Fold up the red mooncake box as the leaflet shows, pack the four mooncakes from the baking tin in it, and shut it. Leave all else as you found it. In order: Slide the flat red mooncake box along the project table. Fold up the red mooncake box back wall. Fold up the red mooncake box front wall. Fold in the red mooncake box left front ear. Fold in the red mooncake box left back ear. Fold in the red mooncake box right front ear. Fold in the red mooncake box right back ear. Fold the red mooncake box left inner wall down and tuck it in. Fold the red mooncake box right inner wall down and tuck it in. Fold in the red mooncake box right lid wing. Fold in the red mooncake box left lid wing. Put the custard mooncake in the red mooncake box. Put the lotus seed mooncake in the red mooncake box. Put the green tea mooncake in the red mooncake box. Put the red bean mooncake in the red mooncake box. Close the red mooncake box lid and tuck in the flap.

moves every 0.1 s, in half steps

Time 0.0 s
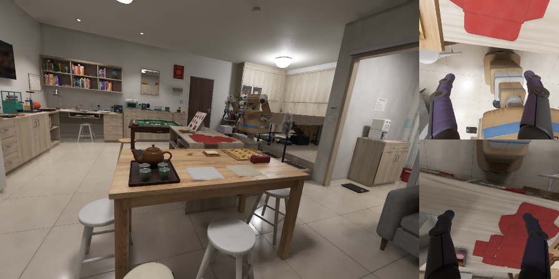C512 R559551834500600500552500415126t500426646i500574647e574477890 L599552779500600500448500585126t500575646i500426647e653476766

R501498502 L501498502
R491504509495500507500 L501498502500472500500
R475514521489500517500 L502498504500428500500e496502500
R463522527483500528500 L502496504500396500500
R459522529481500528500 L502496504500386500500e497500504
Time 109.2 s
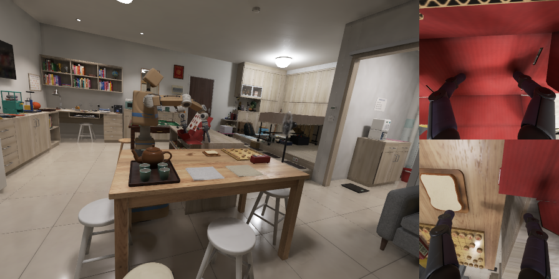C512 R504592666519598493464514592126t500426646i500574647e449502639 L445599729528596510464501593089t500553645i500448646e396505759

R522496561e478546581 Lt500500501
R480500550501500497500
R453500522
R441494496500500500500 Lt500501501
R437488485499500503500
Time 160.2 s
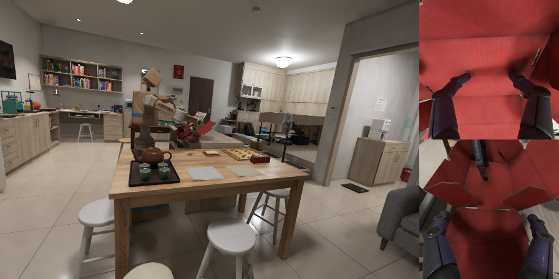C512 R461593693472557577593497536126t500413639i500587640e444533600 L439598737527596509464501593071t500544646i500457647e395500766

R498500501t500485487i500516489 Li500493502
Lt500501500
hold
R497500504
R493514516 Li500492501
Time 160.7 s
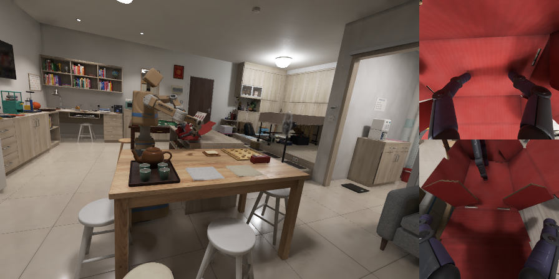C512 R461594693472557577593498536126t500398626i500602629e444533600 L439598737527596509464501593071t500544646i500457647e395500767

R489528529
R486534537e505516534
R485532538 L496516502i500492501
R485520536
R485510531 Li500492501
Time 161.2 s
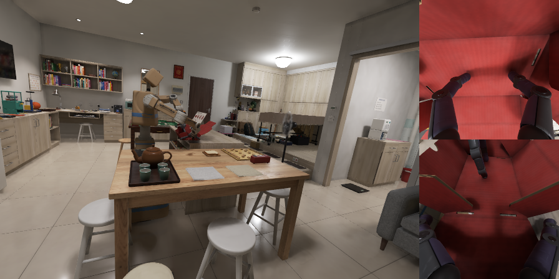C512 R458602702471557577593498537126t500398626i500602629e445537608 L439598737527596509464501593071t500544646i500457647e395500767

R488502527 Li500491501
R488496525 Lt500502501
R491492516
R492486511501500502500
R493482508499498503500i500497502
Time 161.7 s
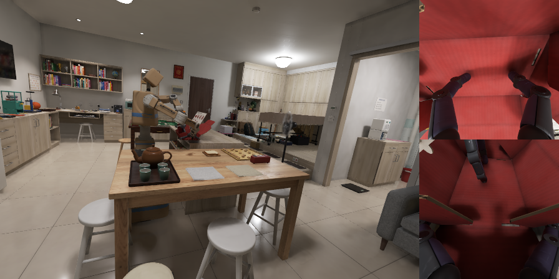C512 R456602706472557577594498535126t500398626i500604627e445538610 L439598737526596510464501593071t500545646i500457647e395500766

R492480507t500502502i500495504 Li500490501
R494482506t500506505i500489509
R496486505500498500500t500512508i500483512 Li500489501
R496488505t500518511i500472517 Lt500502500
R494488506t500518510i500470516
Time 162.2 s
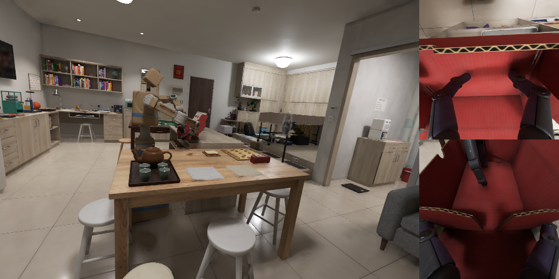C512 R456599706471557577594500535126t500404630i500598632e445537609 L439598737526596510464501593071t500544646i500457647e395500766

R494490506t500517509i500470514
R492492507t500522511i500465511
R492492507t500515509i500477508 Li500488500
R491490505t500508505i500488505
R494488506t500502501i500497502
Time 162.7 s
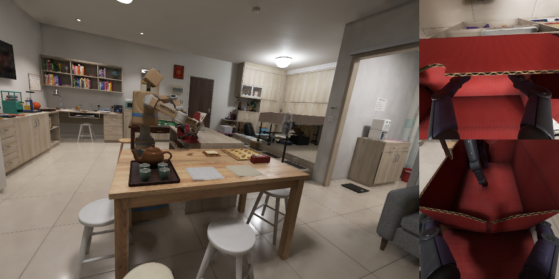C512 R456598705471558576593500536126t500412636i500587638e445537609 L439598737526596510464501593071t500544646i500457646e395500766

R494486506t500496498i500500501 Li500488501
R494486506t500501501i500490505
R494488501t500508505i500479509 Lt500503501i500488501
Rt500513507i500475510
R495494503t500511506i500478509
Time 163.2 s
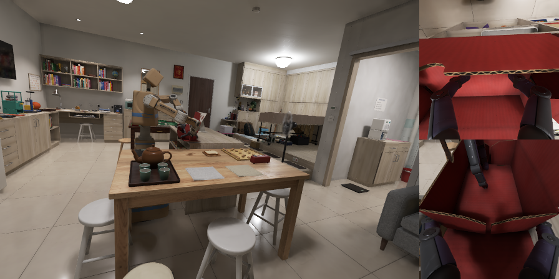C512 R455597706471558576593500536126t500411636i500587637e445536609 L439598737526596510464500593071t500544646i500456646e395500766

R495502503i500480509
R495508503t500509505 Lt500504500
R495508503
Li500487501
hold
R494506501500498500500i500482508
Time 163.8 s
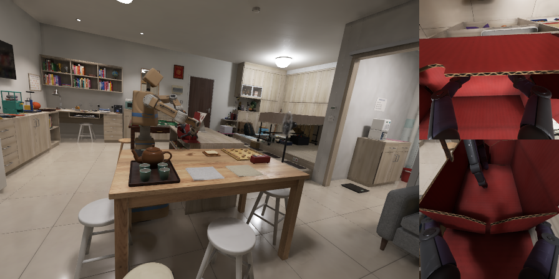C512 R456598706471557577593500536126t500411636i500586638e445537609 L439599737527596510464501593071t500544646i500456646e395500766

hold
Lt500504501
L496512502
L496492502t500505501
L496468502i500487501
L496434502t500500499i500497501
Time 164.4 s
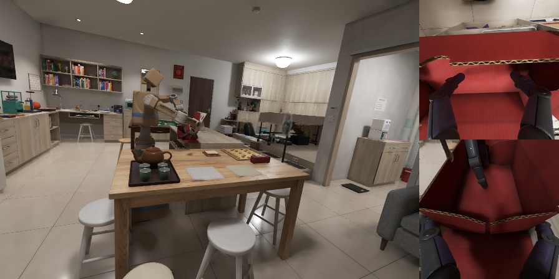C512 R456598706470557577593500536126t500410636i500586638e445537609 L439594738526596510464500593088t500548647i500444647e394498767

L490410503t500497499i500508499
L489396509i500511499
L486390517497500499500t500497500i500501499e469426522
L484396534493500499500t500499500i500504500
R494506501 L481402556487500498500t500501500i500505500
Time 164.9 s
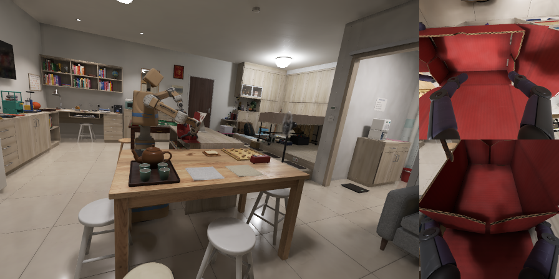C512 R456598706470557577593500536126t500411636i500586638e445537609 L437568742527596507464504593076t500545646i500452647e387481773

R497506504 L475422578482502496500t500500501i500505500
R500506504 L472442593477504495500t500498500i500505500
R503506505 L468472604472504495500i500504500
R505506504 L467494610469504497500t500490499i500515498e403532615
R505506502t500512506i500485507 L464504613467506498500t500497500i500505500
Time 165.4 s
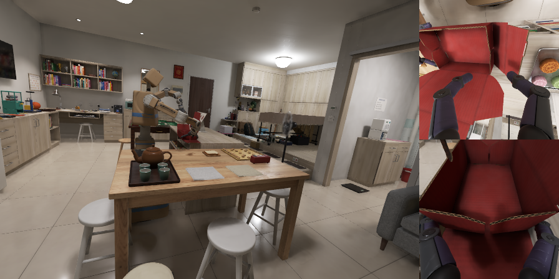C512 R457598707470557576593500537126t500410635i500585639e445536610 L429559767531594483468527591059t500539646i500464646e365480804

R504506500 L465506611467506498500t500501500i500498500
R504504500 L470524599466504500500t500504500
Rt500514507i500484507 L479546582464506501500t500502500
Rt500515508i500482508 L491566558464506501500
L495582537467506502500
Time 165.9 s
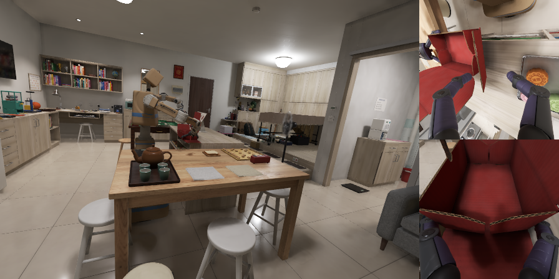C512 R457598707470557576593500537126t500410635i500585639e446536611 L424568787529585455472552580066t500542646i500459646e348495819

Ri500481508 L499590523468506504500
Ri500482508 L499586519471506505500
Rt500514507i500483507 L500554509483504502500
hold
Rt500513507i500485506 L500498496500498500500
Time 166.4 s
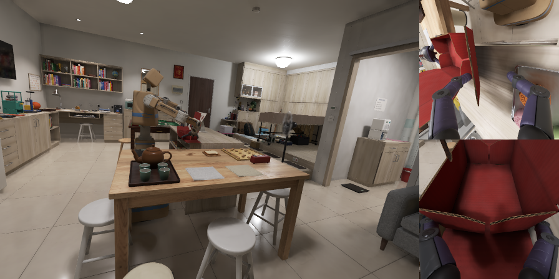C512 R457598707470557576593500537126t500410635i500585639e446536611 L424584791524574438473567569067t500542646i500459646e355508818

hold
Rt500514508i500484507
Rt500516508i500481508 L498496496
Rt500517508 L490484499496492502500
Rt500516508i500482508 L479472500491484505500
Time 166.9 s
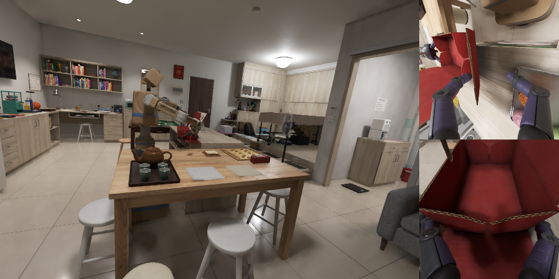C512 R457598707470557576593500537126t500411636i500585638e446536611 L423582791526573437469568567067t500542646i500459646e353507819

L472468504486478508500
Ri500481508 L469476506482476510500
L468492508480474509500
L467506511477472508500
Ri500482507 L467514511474470507500e447528511
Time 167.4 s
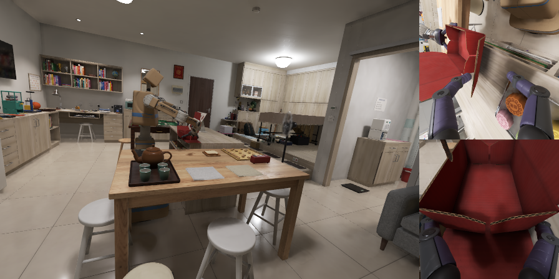C512 R457598707470557576593500537126t500411636i500585638e446536611 L416580794536565433451574545067t500542646i500459646e339511824

L468518508474470507500e450524509
L472520504474472507500e457528505
L476524497476472506500
Rt500517508i500480508 L480530488476472506500
Rt500518509i500479509 L482532480473472506500
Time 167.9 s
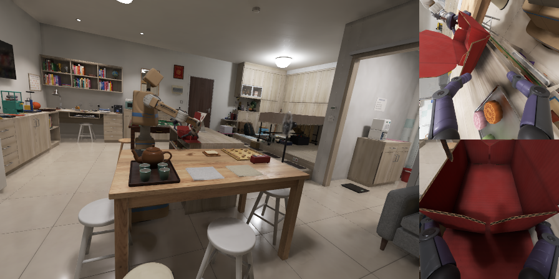C512 R457598707470557576593500537126t500411636i500585638e446536612 L410587793550552431438577513067t500542646i500459646e326518825

Rt500519509i500478509 L487530473471472505500
L492524465472474504500
Rt500518508 L500512454473476506500
Rt500517508i500479509 L504502450475480505500
L504498466483486502500
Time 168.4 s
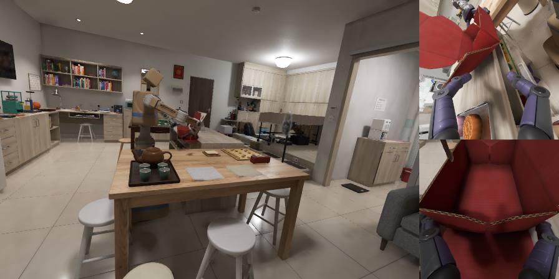C512 R457598707469557576593500537126t500412636i500586638e446536612 L409591785561539431434574484067t500542646i500459646e320525824

L499498487
hold
L499496498
L500494496
Rt500516508i500480509 L507482487502502499500
L513470477504502498500
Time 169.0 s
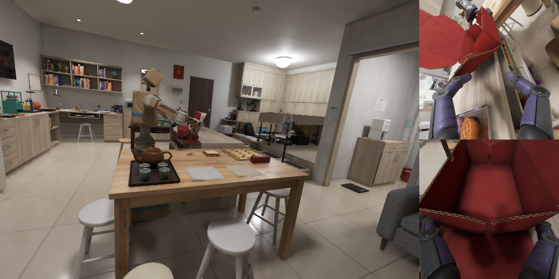C512 R457598707470557576593500537126t500412636i500586638e446536612 L410591783563538432435573480067t500542646i500459646e320526824

L519464472504504495500
Rt500515507i500481508 L519466469506506494500
Rt500514507i500482507 L523466467507506496500
Ri500483507 L522466465509506495500
Ri500484507 L524470464509508495500
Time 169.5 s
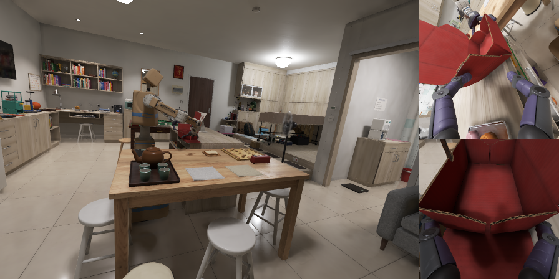C512 R457598707470557576593500537126t500412636i500586638e446536612 L415582775561539431437577487066t500542646i500459646e322524824

Rt500515508i500481508 L525476463509510495500
Rt500517508i500479509 L528478464510510497500
L525480466510508497500
Rt500516508i500480509 L513486479e523490501
Ri500481508 L504494491504502498500e512494500
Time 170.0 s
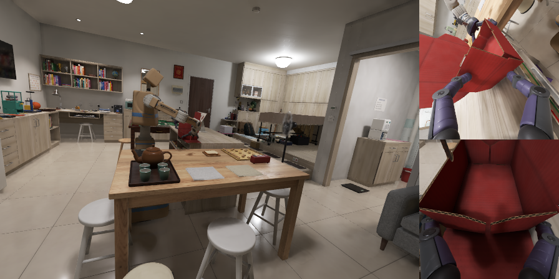C512 R457598707470557576593500537126t500412636i500586638e446536612 L421577767558542430439579497066t500542646i500459646e329523824

hold
hold
Rt500515507i500482507 L516494484511510499500
L531492469522520495500
Rt500514507i500483507 L537492468528526493500
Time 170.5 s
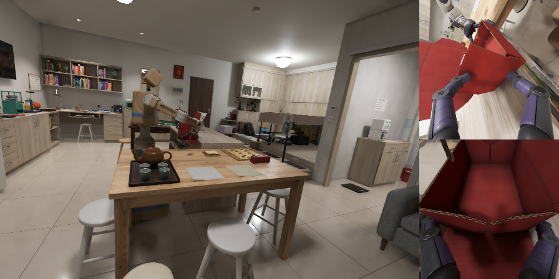C512 R457598707470557576593501537126t500412636i500586638e446536612 L425577764553546429441580508066t500542646i500459646e335522824

Rt500517508i500480509 L532496475528528493500
Rt500519509i500475510 L530498479527528492500
Rt500520509 L526500481527528492500
Rt500519509 L524500485527528492500
Rt500518508i500476509 L523502487527528492500i500498500
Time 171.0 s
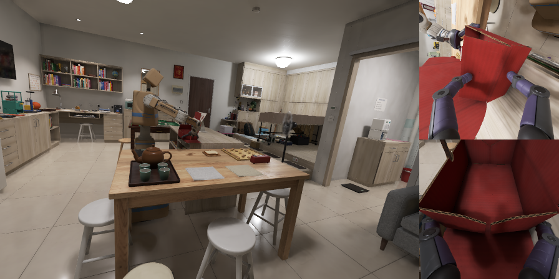C512 R457598707470557576593501537126t500412636i500585638e446536611 L432577759539560430453578541065t500542646i500460646e351516820

L521504488527528492500i500498501
Rt500517508i500478509 L518506490528528496500i500497501
L515508490530524501500e566456466
L513510486535518506500e564454458
L510510485538512511500
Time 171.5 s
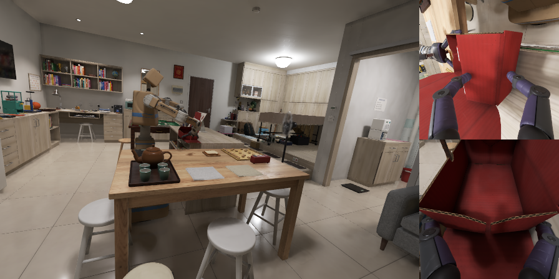C512 R457598707470557576593501536126t500412636i500586638e446536611 L436580757526576441468565569067t500542646i500458647e365507812

L505512488539508513500
L503512489538504515500
L500514491538502515500t500499500i500500499
L499514494536500515500t500495500i500507499
Rt500516508i500479509 L499514494532498512500t500490499i500516498
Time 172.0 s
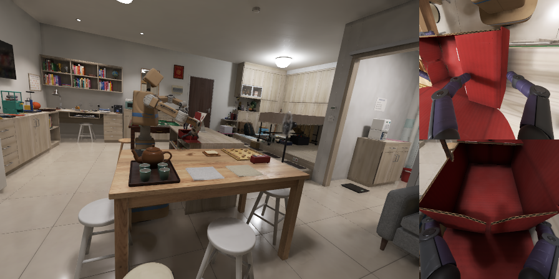C512 R457598707470557576593501536126t500412636i500586638e446536611 L437584755513594468465535587067t500540646i500457646e379499798

L500514496525498512500t500482497i500528495
L498516496519500510500t500480496i500532493
L498516496517500506500t500486497i500523495
Rt500516508i500480509 L499516494515500506500t500496500i500503501
Ri500481508 L499518494512500505500t500503501i500489503
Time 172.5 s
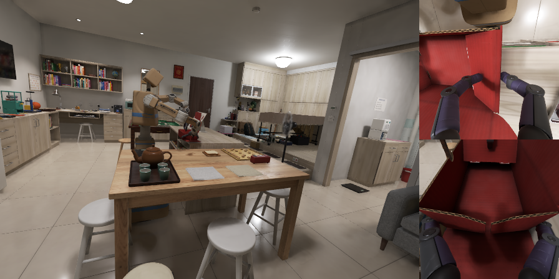C512 R457598707470557576593501536126t500412636i500586638e446536611 L437587756506599485463516591030t500528644i500481643e386497787

Rt500515507 L500520496509500504500i500490503
Ri500481508 L497520499508500502500t500499500i500500499
L494520501508500502500i500504500
L495518503512500505500t500495500i500508500
Ri500480509 L495518503516500507500
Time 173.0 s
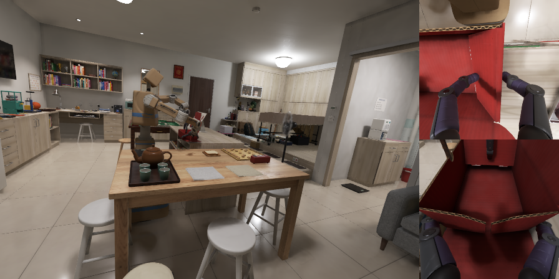C512 R457598707470557576593500536126t500412636i500586638e446536611 L437592756503600494463507592038t500529645i500475645e390499781

L495518503521500509500t500496500i500506500
Rt500516508i500479509 L495518503521500509500t500496500i500506500
L495514503
L496506505502500499500t500496499i500506499
L495502507494500497500t500495499i500506499
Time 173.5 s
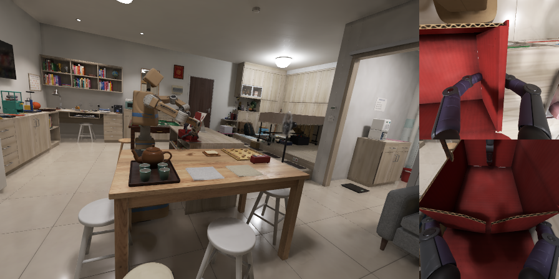C512 R457598707470557576593501536126t500412636i500586638e446536611 L437595757498600506463493593026t500524645i500481645e393501772

Rt500515507i500481508 L495500507488500495500t500495499i500507499
L495498507485500494500t500495499i500509498
L496496505484500493500t500495499i500511497
L496496505482500492500t500494499i500512496
L496496505479500491500t500493499i500512496e476500552
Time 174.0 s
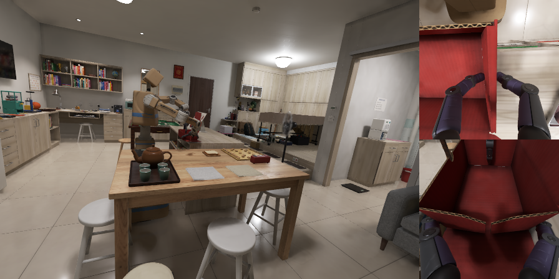C512 R457598707470557576593500536126t500412636i500586638e446536611 L436596758503600494463507592016t500519644i500486644e389501783

Ri500479509 L495496507477500492500t500491498i500512496
L496494505476500490500t500491498i500512496
L496494505471500489500t500490497i500512495
L496494505465500487500t500490496i500512495
L494496506463500486500t500488496i500514494
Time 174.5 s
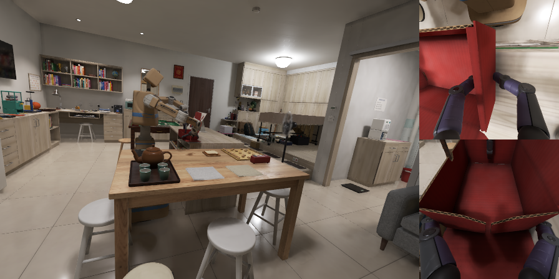C512 R457598707470557576593500536126t500412636i500586638e446536611 L436595759512595470464532588006t500514644i500491644e380504798

L496496505466500484500i500516493
L496496502478500489500t500488496i500519491
L497496499t500487495i500522488
Lt500487495i500524487
Rt500516508i500478509 Lt500486494i500525486
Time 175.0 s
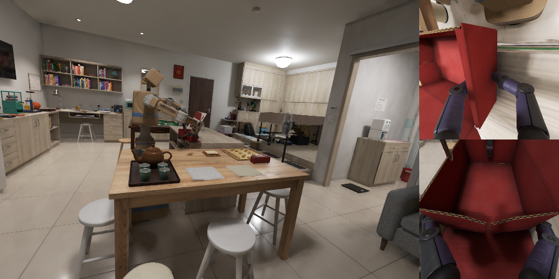C512 R458598707470557576593500537126t500412636i500586638e446536611 L436594759518588456467548581005t500512644i500490646e374509806

Lt500489496i500520490
Lt500496499i500507497
Lt500501500i500499500
Lt500503500i500497500
Lt500505500i500495500
Rt500515508i500480509 Lt500512501i500487500
Lt500514501i500486499
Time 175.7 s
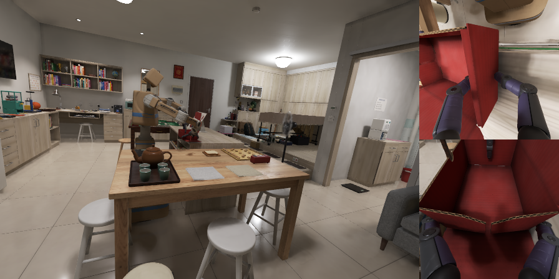C512 R457598707470557576593500537126t500412636i500586638e446536611 L436594759518588455467548581017t500517645i500484647e374509806

Lt500510501i500488499
Rt500514507i500481508 Lt500501501i500493499
Rt500513506i500483508 Li500498499
Rt500512506i500484507 Li500501499
Rt500511506i500485507 Li500503499
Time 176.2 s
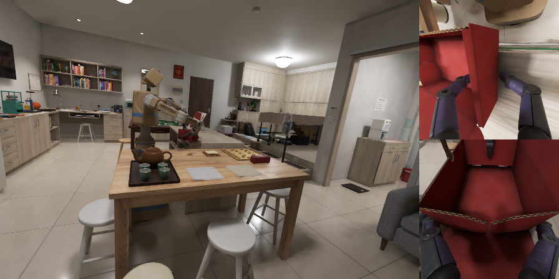C512 R457598707470557576593501537126t500412636i500587637e446536612 L436594759518588455467548581042t500526646i500468646e374509806

Rt500512506i500483507 Li500505500
Ri500482508 Li500506500
Li500508500
Rt500514507i500481508 Li500508500
Rt500515507i500480509 Li500508499
